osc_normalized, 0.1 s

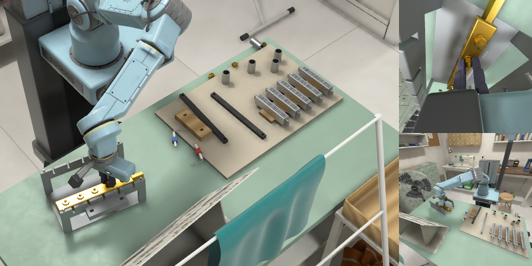R 532 -296 49, 1 0 -100, 92 38 1, 12. Camera 1408 -803 1369, -48 45 -75, 66 75 3

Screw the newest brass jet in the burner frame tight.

[-0.002, 0.000, 0.000, 0.004, -0.003, -0.065, 0.39]
